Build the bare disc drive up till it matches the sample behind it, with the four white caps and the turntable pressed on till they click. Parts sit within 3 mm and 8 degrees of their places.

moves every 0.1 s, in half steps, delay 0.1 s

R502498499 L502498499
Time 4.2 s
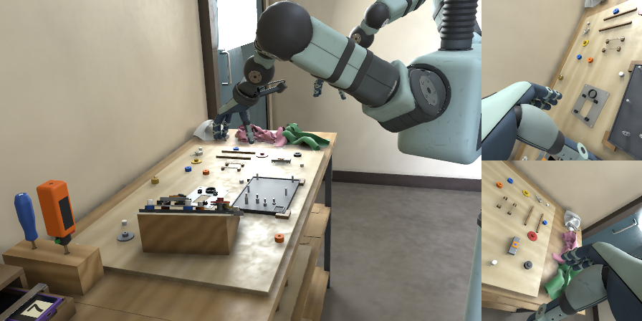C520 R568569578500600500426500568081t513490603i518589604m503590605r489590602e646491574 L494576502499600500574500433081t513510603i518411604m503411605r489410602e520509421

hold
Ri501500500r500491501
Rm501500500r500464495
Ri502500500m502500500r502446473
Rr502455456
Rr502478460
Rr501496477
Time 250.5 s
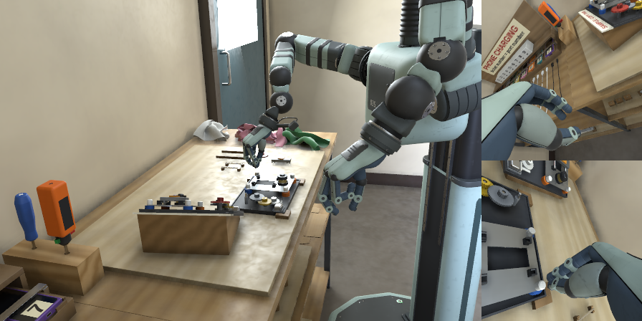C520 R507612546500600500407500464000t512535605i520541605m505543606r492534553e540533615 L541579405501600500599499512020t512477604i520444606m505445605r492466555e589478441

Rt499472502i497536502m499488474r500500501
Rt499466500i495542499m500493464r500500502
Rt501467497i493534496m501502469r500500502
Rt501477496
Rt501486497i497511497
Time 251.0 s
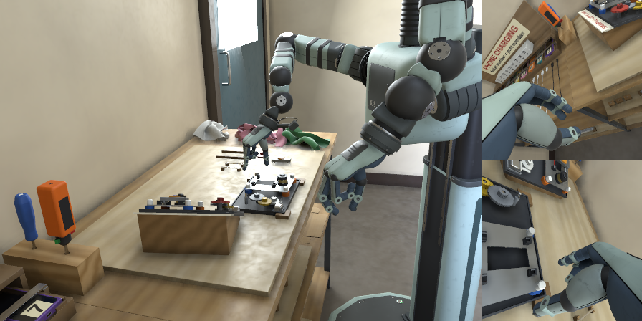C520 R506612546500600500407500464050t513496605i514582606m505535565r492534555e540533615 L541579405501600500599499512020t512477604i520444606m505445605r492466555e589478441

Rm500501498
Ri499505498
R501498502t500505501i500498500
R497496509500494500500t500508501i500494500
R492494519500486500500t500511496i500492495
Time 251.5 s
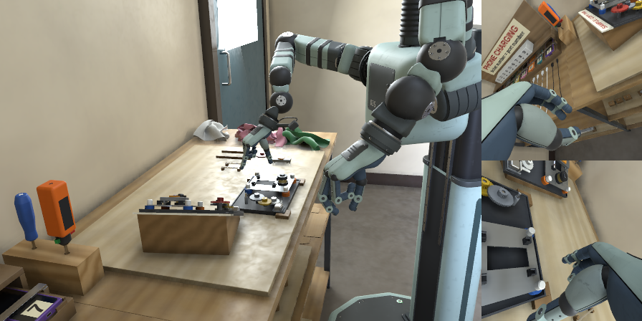C520 R506612546500600500407500463053t513494604i513583606m505536563r492534555e542533616 L540579405501600500599499512020t512477604i520444606m505445605r492466555e589478441

R486492534500476500500t500512490i500491490
R480488544500468500500t500511487i500491487e556528556
R477488552498464501500t500510489i500491490e556528549
R473494555498462501500t500510494i500490495e550514539
R473500555501462502500t501510497i501490498e535508525
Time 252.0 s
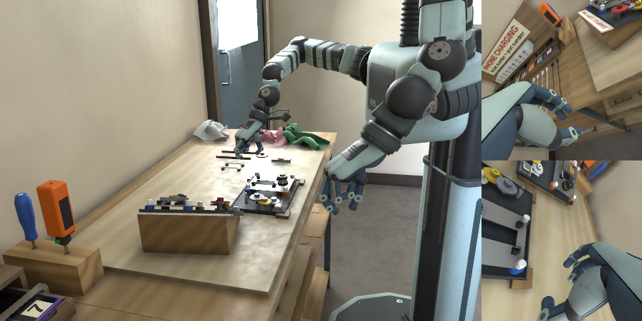C520 R500610558500600499421500438028t513511591i513567592m505536563r492534555e555538629 L541579406501600500599499512020t512477604i520444606m505445605r492466555e589478441

R473504553501462502500t501511500i501490500e521510514
R473512553500462500500t501510500i501490500e508510506
R475520554500462500500i501495500
R475526554500462500500i501495500
R475530552501462502500t500502500i500499500
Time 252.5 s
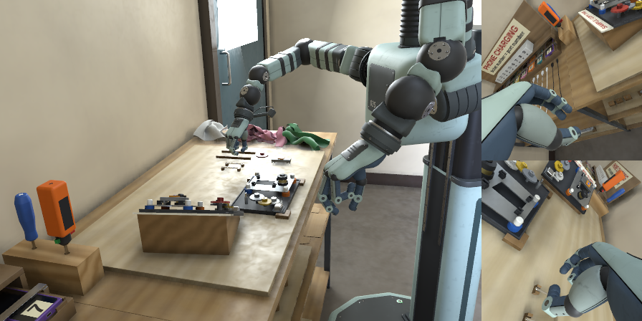C520 R493614573500600499448499415009t514524591i515555592m505536563r492534555e557541630 L540579405501600500599499512020t512477604i520444606m505445605r492466555e589478441

R479528545501466502500t500495499i501496499m500500499
R482524537500474500500t500496500i500499500m500501500
R488518527502482499500t500501500i500499500
R493512517503488501500
R499506509500494500500t501504500
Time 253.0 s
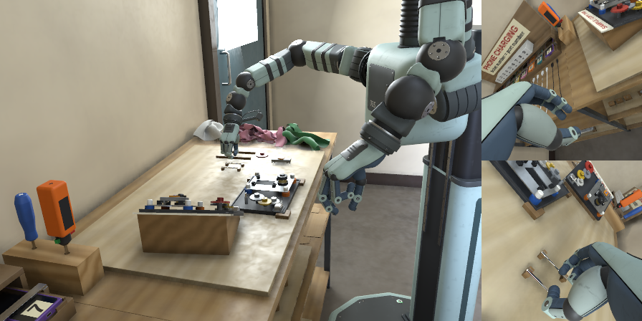C520 R488620582500600500469500405009t514523591i515553592m505537562r492534555e552541626 L540579405501600500599499512020t512477604i520444606m505445605r492466555e589478441

R501500502500498500500t500501499i500497499
Ri500499500
hold
Rt500501500i500501500
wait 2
R504500499
hold
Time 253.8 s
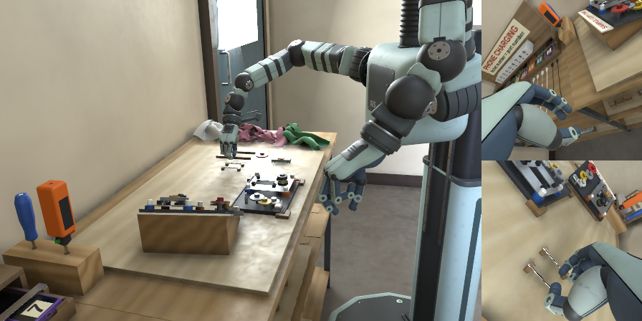C520 R488621582500600500469500405007t514525590i515553591m505537563r492534555e551541626 L540579405501600500599499512020t512477604i520444606m505445605r492466555e589478441

hold
hold
R505506496
R507514496
R506522498
R502522499
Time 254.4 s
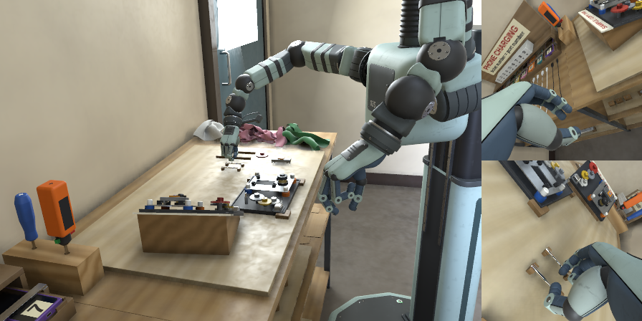C520 R489623582500600500469500405007t514525590i515553591m505537563r492534555e551542626 L541579405501600500599499512020t512477604i520444606m505445605r492466555e589478441

R502516499
R502510499
R502504499
hold
hold
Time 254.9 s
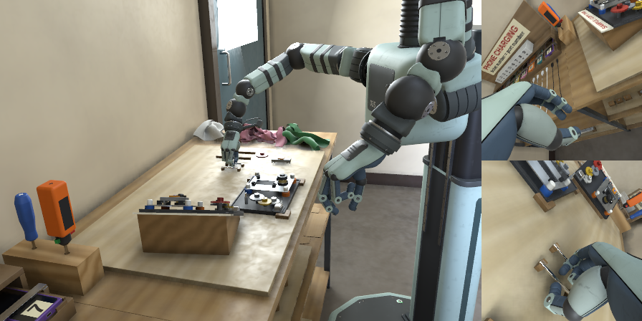C520 R489627582500600500469500405007t514525590i515553591m505537563r492534555e550543626 L541579405501600500599499512020t512477604i520444606m505445605r492466555e589478441

Rt500501500i500499500
Rt500504500i500495500
hold
Ri500495500
Rt500503500i501495500
Ri501495500
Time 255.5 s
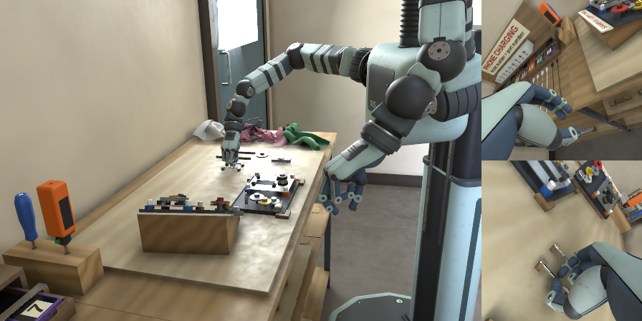C520 R489627582500600500469500405000t514529590i515547592m505537563r492534555e550543626 L541579405501600500599499512020t512477604i520444606m505445605r492466555e589478441

Rt500503500i501495500
Rt500503500
Rt500500499i500499499
Rt500502498i500497497m500500498r500500499
Rt501503498m500500497r500500497
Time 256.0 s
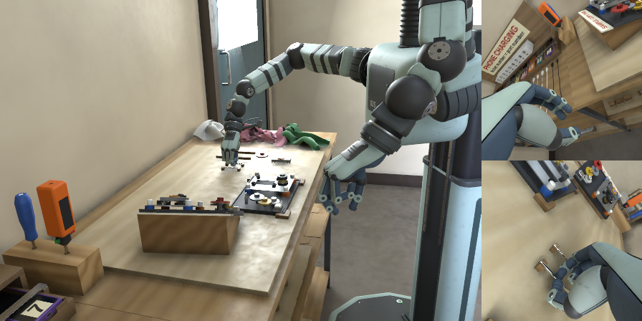C520 R489627582500600500469500405000t514531590i516544591m505537562r492534555e550543626 L541579405501600500599499512020t512477604i520444606m505445605r492466555e589478441

R502494499i501496498
R502488499m500500497
R502482499r500500498
R502480499t500504499m500500497r500500498
R502478499r500500498
